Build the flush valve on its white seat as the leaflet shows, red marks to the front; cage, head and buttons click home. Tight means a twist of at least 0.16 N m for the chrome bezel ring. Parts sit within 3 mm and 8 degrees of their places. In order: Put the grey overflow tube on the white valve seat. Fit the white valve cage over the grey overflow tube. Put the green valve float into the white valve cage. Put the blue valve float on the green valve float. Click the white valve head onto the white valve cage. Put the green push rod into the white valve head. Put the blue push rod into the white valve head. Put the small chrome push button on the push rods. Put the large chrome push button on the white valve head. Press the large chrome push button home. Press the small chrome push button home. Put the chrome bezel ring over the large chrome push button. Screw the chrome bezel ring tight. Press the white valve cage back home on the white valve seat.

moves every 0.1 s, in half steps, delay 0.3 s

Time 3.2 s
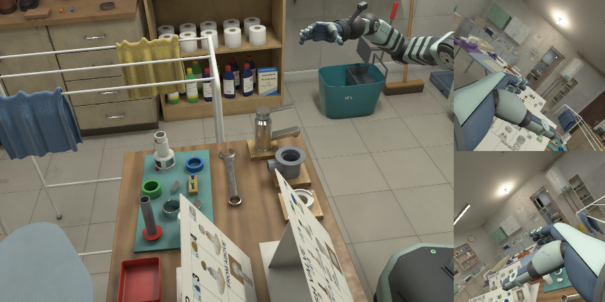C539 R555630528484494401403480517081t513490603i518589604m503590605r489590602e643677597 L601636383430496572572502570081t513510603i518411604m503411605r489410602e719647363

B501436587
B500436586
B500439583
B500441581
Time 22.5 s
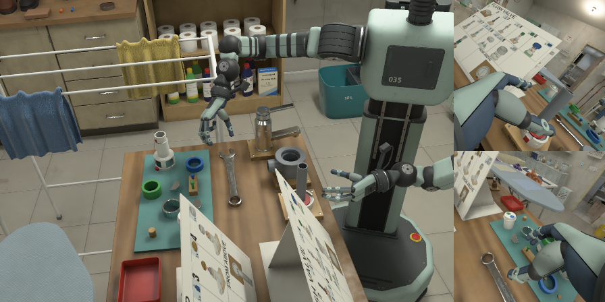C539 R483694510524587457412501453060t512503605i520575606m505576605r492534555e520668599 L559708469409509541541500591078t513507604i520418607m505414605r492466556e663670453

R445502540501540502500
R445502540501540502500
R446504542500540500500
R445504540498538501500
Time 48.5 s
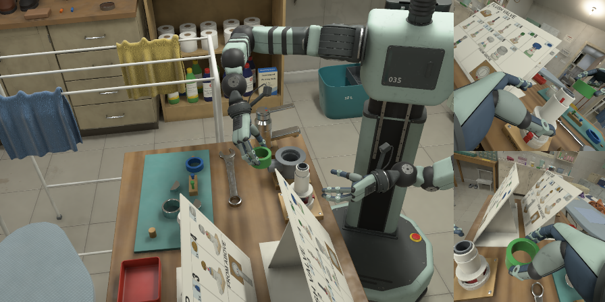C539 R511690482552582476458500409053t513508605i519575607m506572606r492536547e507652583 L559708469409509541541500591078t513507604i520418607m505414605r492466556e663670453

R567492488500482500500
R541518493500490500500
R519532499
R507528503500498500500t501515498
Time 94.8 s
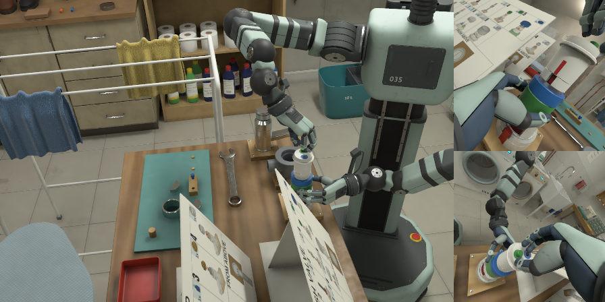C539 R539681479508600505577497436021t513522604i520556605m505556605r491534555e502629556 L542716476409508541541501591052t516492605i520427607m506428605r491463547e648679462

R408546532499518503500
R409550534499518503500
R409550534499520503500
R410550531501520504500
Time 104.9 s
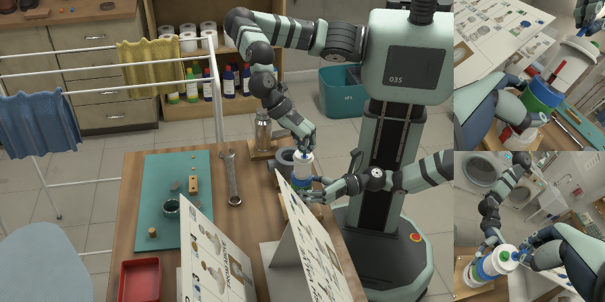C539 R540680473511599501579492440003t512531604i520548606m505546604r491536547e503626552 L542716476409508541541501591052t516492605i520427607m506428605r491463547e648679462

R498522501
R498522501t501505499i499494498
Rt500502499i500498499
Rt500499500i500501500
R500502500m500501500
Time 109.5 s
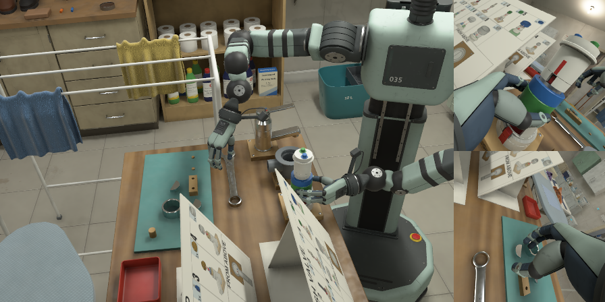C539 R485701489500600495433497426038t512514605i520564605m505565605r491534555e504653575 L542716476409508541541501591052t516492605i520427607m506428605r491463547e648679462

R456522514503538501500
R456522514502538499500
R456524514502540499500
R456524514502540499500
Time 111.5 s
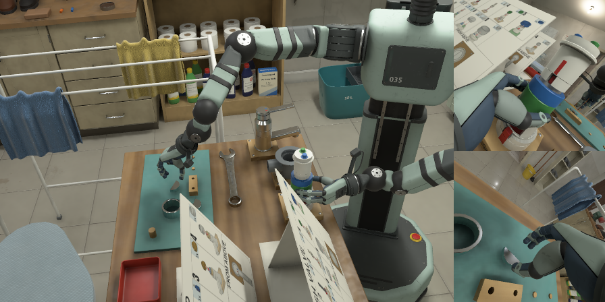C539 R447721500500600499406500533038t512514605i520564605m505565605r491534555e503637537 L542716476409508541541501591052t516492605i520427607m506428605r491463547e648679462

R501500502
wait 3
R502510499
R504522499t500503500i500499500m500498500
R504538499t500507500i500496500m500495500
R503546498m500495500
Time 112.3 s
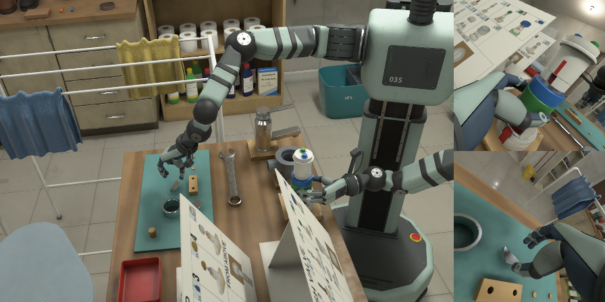C539 R447721500500600499406500533038t512514605i520564605m505565605r491534555e503637537 L542716476409508541541501591052t516492605i520427607m506428605r491463547e648679462

R502540499t500505500i500496500m500495500
R500528500t500505500i500496500m500495500
R500514500t500504500i500496500m500495500
R500504500t500504500i500496500m500495500
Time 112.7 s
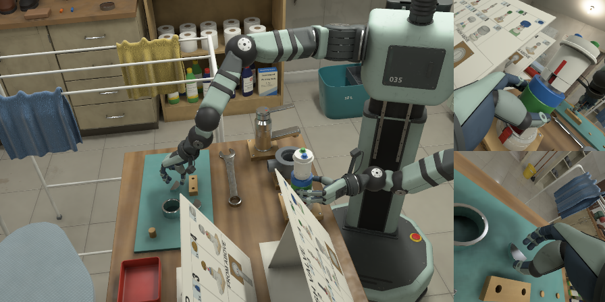C539 R448728500500600499406500533029t512519605i520561605m505561605r491534555e503640534 L542716476409508541541501591052t516492605i520427607m506428605r491463547e648679462

Rt500504500i500496500m500495500
Rt500505500i500496500m500495500
Rt500500499i500496501m500500499
Rt500505499i500499500m500498499
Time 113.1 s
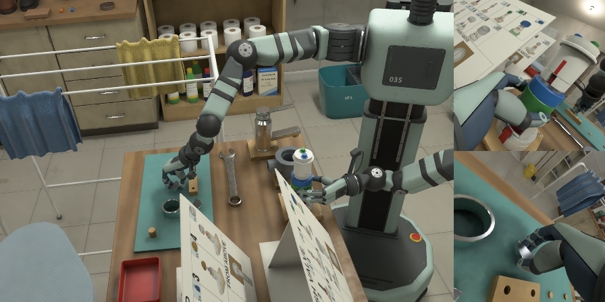C539 R448732500500600499406500533019t513524605i520557605m505555605r491534555e503642533 L542716476409508541541501591052t516492605i520427607m506428605r491463547e648679462

Rt501509497i499498499m500496498r500500499
Rt501514496i499496498m499494498r500500497
R500498500t501512496
R500488500i499495498m500493498
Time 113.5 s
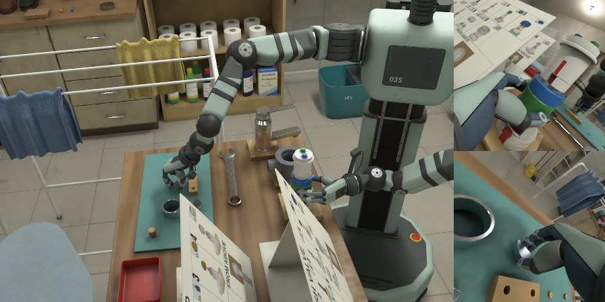C539 R448732500500600499406500533017t512524605i520554606m506554605r491534555e503642533 L542716476409508541541501591052t516492605i520427607m506428605r491463547e648679462

R503476501502502499500t501511497r500500498e497496507
R517456496502506499500r500500498
R535440490500514500500
R561436479500522500500i500495499r500501498
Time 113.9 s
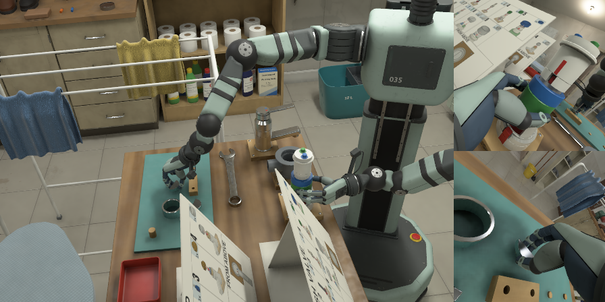C539 R448731500500600499406500533015t513526604i520555605m505553605r491534552e503641533 L542716476409508541541501591052t516492605i520427607m506428605r491463547e648679462

R584442473501532502500e521452454
R596446470501536502500e531442437
R600444472502538499500r500501498e541436433
R598446473502538499500e551434430
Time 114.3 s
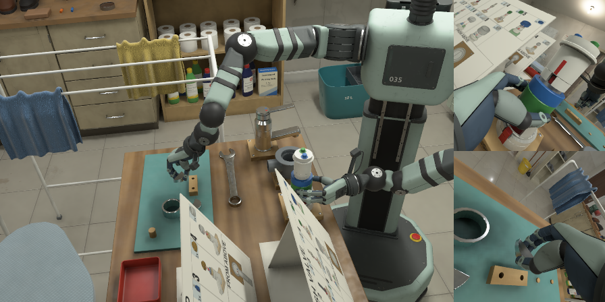C539 R455720498500600499409500542015t513526604i519554605m506553606r491534550e503637534 L542716476409508541541502591052t516492605i520427607m506428605r491463547e648679462

R597446474502538499500e561430431
R597446474502538499500e569434435
R598446473502538499500e573442440
R598448473500538500500e574448446
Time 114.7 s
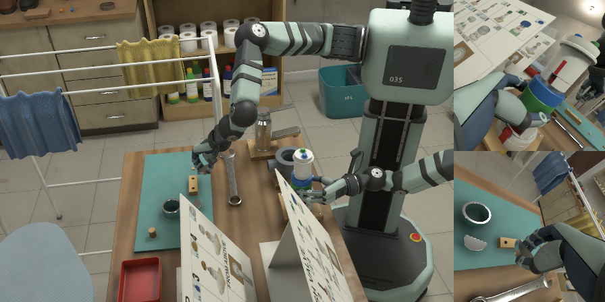C539 R475709492500600499423500564015t513526604i520554605m506553606r491536548e511624522 L542716476409508541541501591052t516492605i520427607m506428605r491463547e648679462

R600446472500538500500e576452452
R598448473502536499500e580458457
R599448470501536497500e586460459
R599448470501538497500e591462466
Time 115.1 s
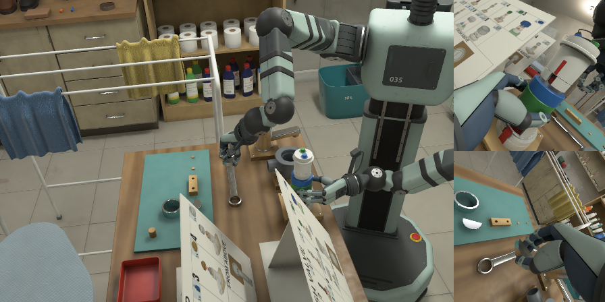C539 R495697486499600500442500582015t513526604i520554605m506553606r491536547e525611510 L542716476409508541541501591052t516492605i520427607m506428605r491463547e648679462

R599446470499538498500e594466471
R599448470499536498500e598472476
R594450474501536497500e596478480
R582462477501532497500e580486486
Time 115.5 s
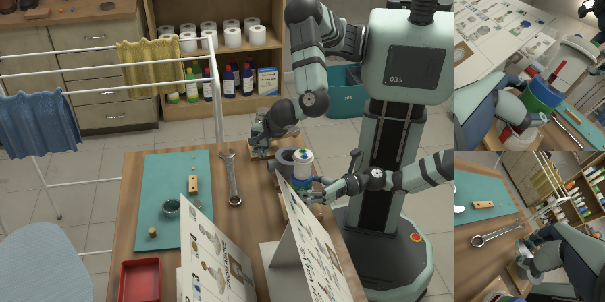C539 R515686480499600500465500594015t513526604i520554605m506553606r491536547e542602503 L542716476409508541541501591052t516492605i520427607m506428605r491463547e648679462

R562478481500524500500e555492491
R535500490500514500500e523500494
R512516496e497506495
R498518501e489506498
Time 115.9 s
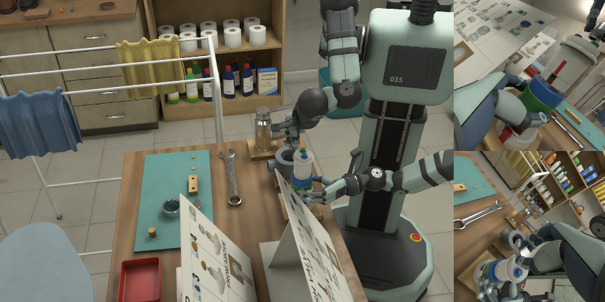C539 R535676475499600500490500599015t513526604i520554605m506553606r491536547e560597500 L542716476409508541541501591052t516492605i520427607m506428605r491463548e648679462

hold
R498502501499500498500
hold
hold
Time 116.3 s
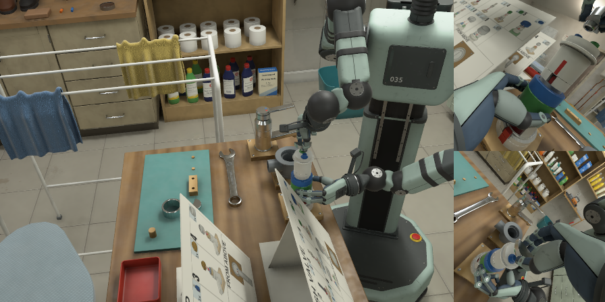C539 R540677473499600500496500600015t513526604i520554605m506553606r491536547e562597499 L542716476409508541541501591052t516492605i520427607m506428605r491463547e648679462

hold
hold
R497502502
R495502503
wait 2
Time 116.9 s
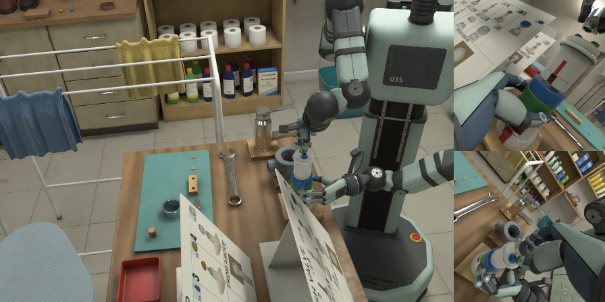C539 R540678473500600500496500600015t513526604i520554605m506553606r491536547e562596499 L542716476409508541541501591052t516492605i520427607m506428605r491463547e648679462

hold
R500502500502496499500
R502502499503492501500
R503504498504486502500e528502495
R505506497502484503500
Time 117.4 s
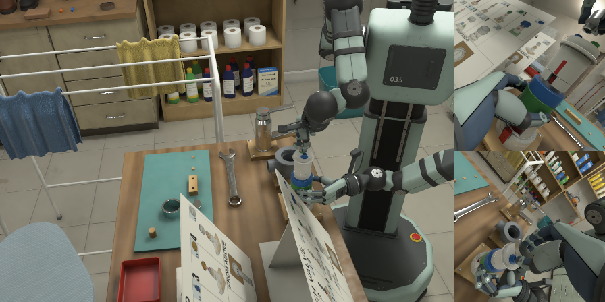C539 R540678474500600500496500600015t513526604i520554605m506553606r491536547e561596499 L542716476409508541541501591052t516492605i520427607m506428605r491463547e648679462

R504510499501486502500
R502516499
R498520501
R498520501m499493497
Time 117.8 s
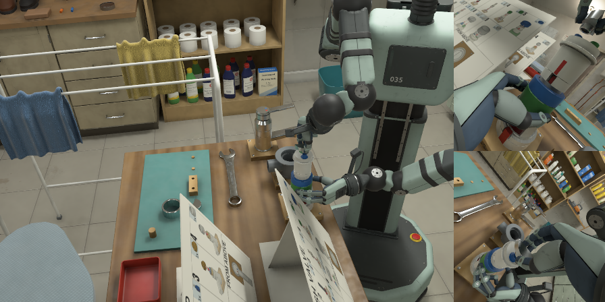C539 R541679473498600502486498599015t513526604i520554605m506553606r491536547e566597498 L542716476409508541541501591052t516492605i520427607m506428605r491463547e648679462

hold
R497504502
hold
hold
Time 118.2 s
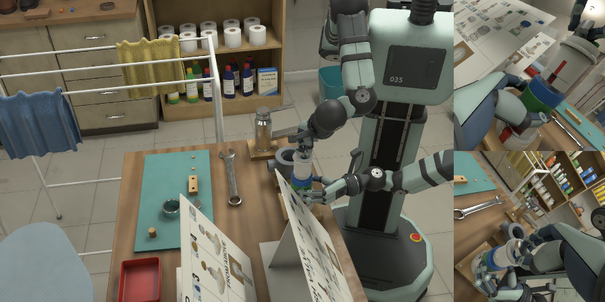C539 R541682473498600502485498599015t513526604i520554605m506553605r491536547e564598498 L542716476409508541541501591052t516492605i520427607m506428605r491463547e648679462

Rt500508498i500497499m500495498
Rt500503500i500499500m500498500
Rt500499500i500501500m500501500
hold
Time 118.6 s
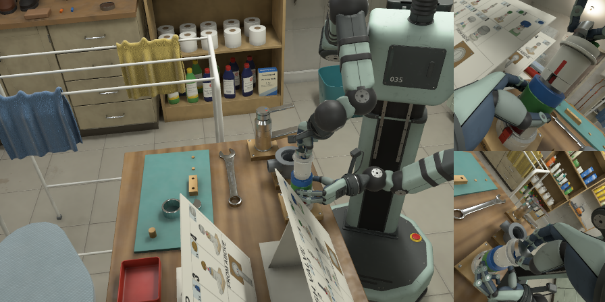C539 R541682473498600502485498599015t513526604i520554605m505553605r491536547e564598498 L542716476409508541541501591052t516492605i520427607m506428605r491463547e648679462

Ri500501500m500501500
Rt500499500i500501500m500501500
Rt500497500i500503500m500503500
Rt500494500i500505500m500506500r500499502
Rt500496500i500503500m500505500r500499504
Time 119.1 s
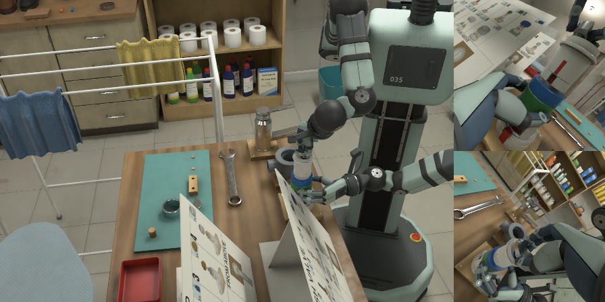C539 R541682473498600502485498599019t513524605i520556605m506554606r491536547e564598498 L542716476409508541541501591052t516492605i520427607m506428605r491463547e648679462

Rm500503500r500499504
Rr500499505
Rm500502500r500499504
hold
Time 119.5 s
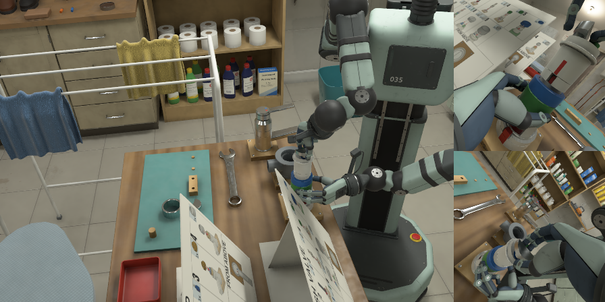C539 R541682473498600502485498599027t512519605i520560605m505558605r491535550e564598498 L542716476409508541541501591052t516492605i520427607m506428605r491463547e648679462

Rm500502500r500500502
hold
R498500501m500502501
R498492501
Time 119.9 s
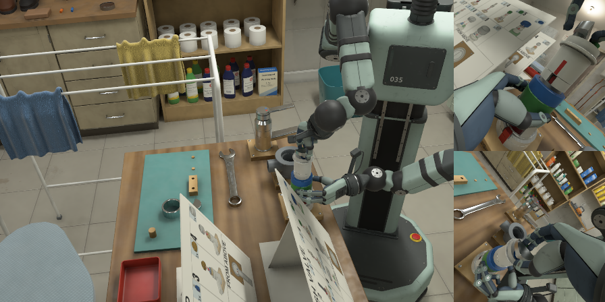C539 R541682473498600502485498599028t512519605i520560605m505559605r491534555e564598498 L542716476409508541541501591052t516492605i520427607m506428605r491463547e648679462

R498486501
R497482502
R497482502m500499500
R498488501
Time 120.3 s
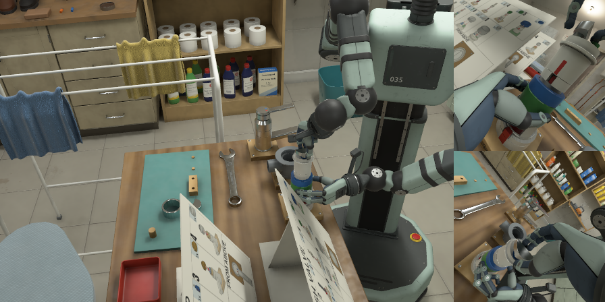C539 R541681473498600502485498599029t512519605i520560605m506561606r491534556e564598498 L542716476409508541541501591052t516492605i520427607m506428605r491463547e648679462

hold
hold
hold
Rt500499500i500502501m500499499
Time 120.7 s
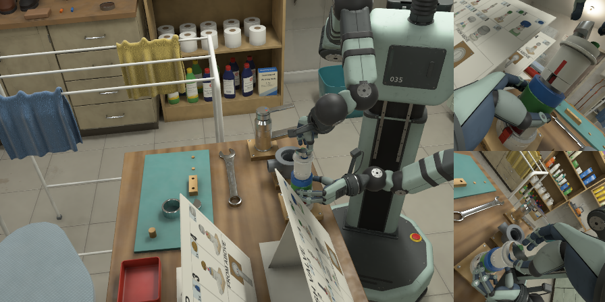C539 R541678473498600502485498599028t512519605i520560605m505560606r491534556e566596499 L542716476409508541541501591052t516492605i520427607m506428605r491463547e648679462

Rt500493501i499509502m499492495
Rt500483501i496519501m499483482
Rt500476499i496524498m500479467
Rt500478498i495520497m500486468
Ri495511497
Ri497504499
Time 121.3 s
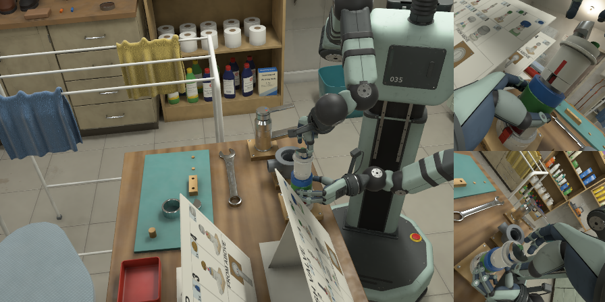C539 R541678473498600502485498599040t512508606i518574607m505546593r491534556e566596499 L542716476409508541541501591052t516492605i520427607m506428605r491463547e648679462

Rm500499495
Rm500500496
R496494501500498500500
R496484501
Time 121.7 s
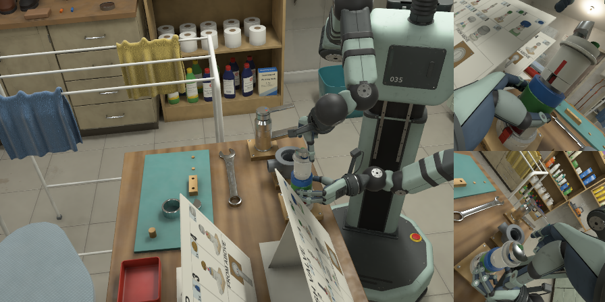C539 R541678473498600502485498599060t512490603i513589604m505536566r491534556e566596499 L542716476409508541541501591052t516492605i520427607m506428605r491463547e648679462

R490480502500492500500t500507501i499497501
R480490502500480500500t500509501i499493501
R469504504500470500500i500490501
R462516505500464500500t500505500i500495500
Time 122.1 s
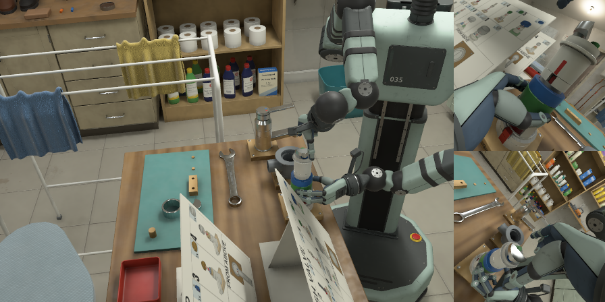C539 R541676473498600502483498599060t512490603i513588604m505537563r491534556e568596499 L542716476409508541541501591052t516492605i520427607m506428605r491463547e648679462

R457522505499462498500t500505500i500496500
R459524504499460498500m500500499
R459526504500460500500t500508501i500492501m500500498r500500499
R459526504500460500500t500501500i500498500m501500500r501500500
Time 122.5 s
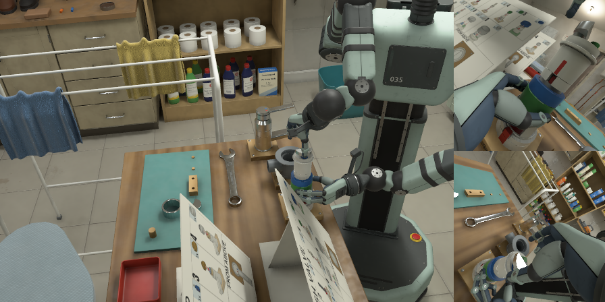C539 R534677473498600502462498593045t512500604i512579605m505537563r491534556e568594500 L542716476409508541541501591052t516492605i520427607m506428605r491463547e648679462

R457526505500460500500t500503500i500498500e493496505
R457524505500460500500t500497499i500502499m500500501
R459524504500460500500t500498500
R459524504499460498500r499500500
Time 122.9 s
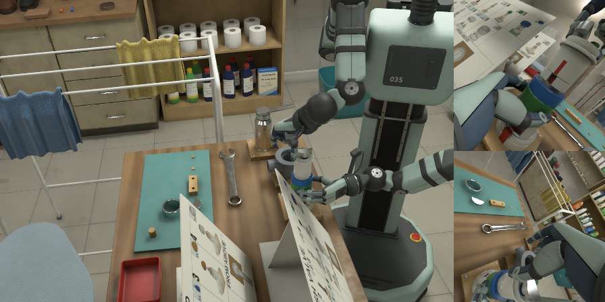C539 R526683474498600501437498578038t512505605i512574606m505536562r492534555e565593502 L542716476409508541541501591052t516492605i520427607m506428605r491463547e648679462

R459524504499460498500
R457524505500460500500
R459524504500460500500
R459526504500460500500
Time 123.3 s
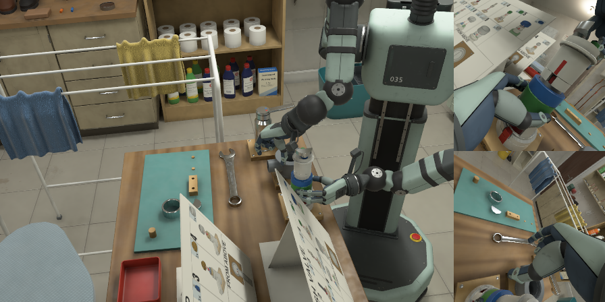C539 R518688475499600500418499557040t512503605i512575605m505537563r492534555e563592503 L542716476409508541541501591052t516492605i520427607m506428605r491463547e648679462

R459526504500460500500
R459524504500460500500
R457524505499460498500
R457526505499460498500
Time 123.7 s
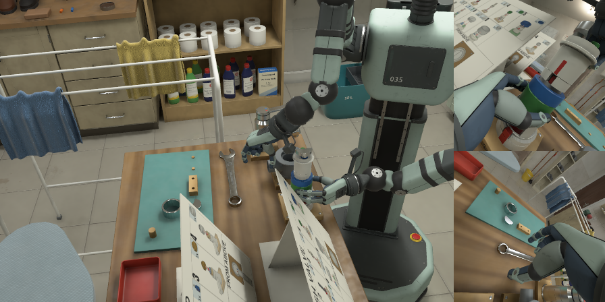C539 R510693475498600500405498531040t512503605i512575605m505537563r491534555e558592505 L542716476409508541541501591052t516492605i520427607m506428605r491463547e648679462

R460526506500462500500
R460524506500462500500
R459524504500460500500
R458526502499460498500
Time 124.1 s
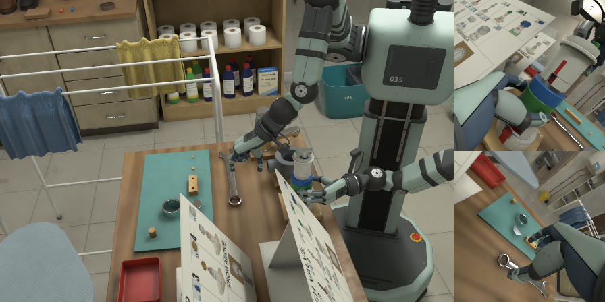C539 R501698476499600500400499502040t512503605i512575605m505537563r491534555e551593507 L542716476409508541541501591052t516492605i520427607m506428605r491463547e648679462

R459526504499460498500
R459524504500460500500
R461524503500460500500
R461526503500460500500
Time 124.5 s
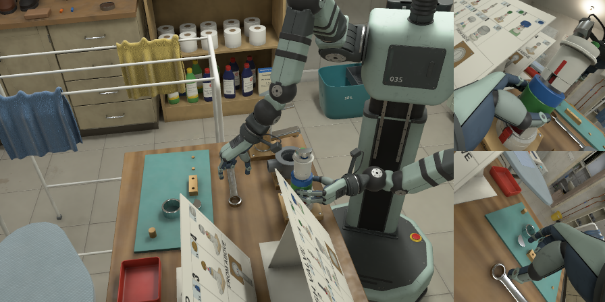C539 R493703477500600500403499474040t512503605i512575605m505537563r491534555e542595510 L542716476409508541541501591052t516492605i520427607m506428605r491463547e648679462

R461526503499460498500
R459524504499460498500
R459524504500460500500
R461526503500460500500
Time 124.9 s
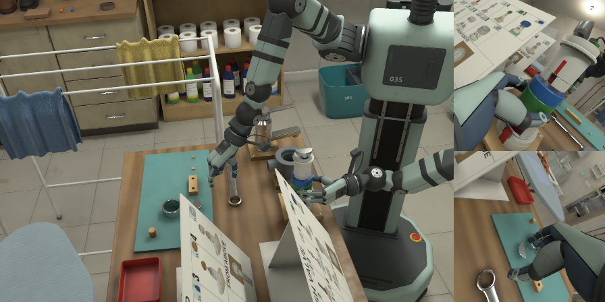C539 R485708477499600500415499448040t512503605i512575605m505537563r491534555e531599516 L542716476409508541541501591052t516492605i520427607m506428605r491463547e648679462

R461526503500458500500
R459526504500460500500
R459524504500460500500
R461524503500460500500
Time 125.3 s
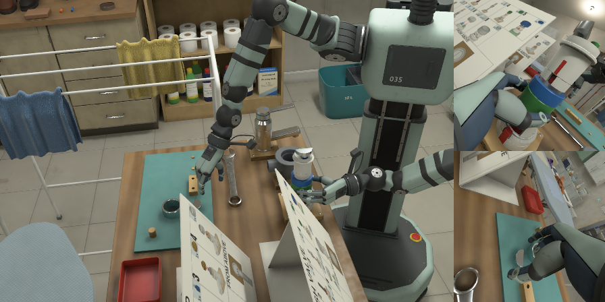C539 R476713478500600500433500426040t512503605i512575605m505537563r491534555e521605521 L542716476409508541541501591052t516492605i520427607m506428605r491463547e648679462

R462524502500462500500
R465522502499466498500
R475516503499474498500
R482510503500482500500
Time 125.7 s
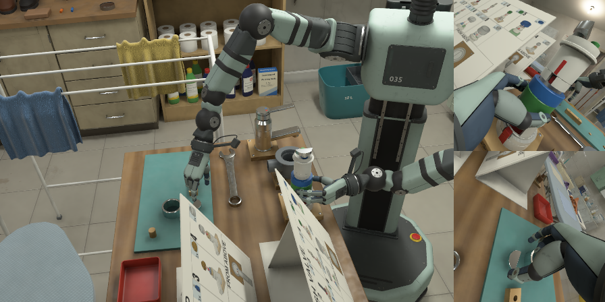C539 R468718479500600500457500410040t512503605i512575605m505537563r491534555e513614525 L542716476409508541541501591052t516492605i520427607m506428605r491463547e648679462

R491506501500490500500
hold
R500500500
hold
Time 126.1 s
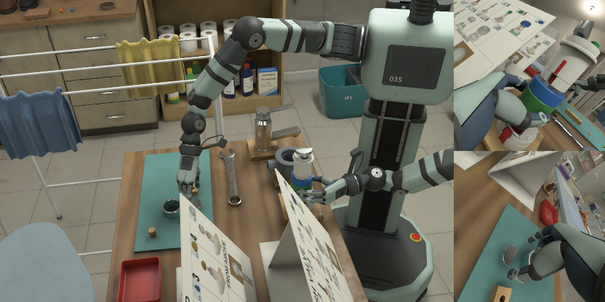C539 R463721479500600500474500404040t512503605i512575605m505537563r491534555e509624527 L542716476409508541541501591052t516492605i520427607m506428605r491463547e648679462

hold
hold
hold
R503500498
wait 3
R501510497
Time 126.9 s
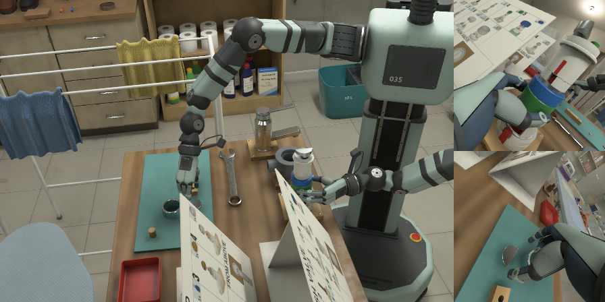C539 R463721479500600500474500403040t512503605i512575605m505537563r491534555e508624527 L542716476409508541541501591052t516492605i520427607m506428605r491463547e648679462

R502522496t500501500i500497501
R502538496t500504500i500493501
R501546497i500494500
R501540497t500503500i500497500
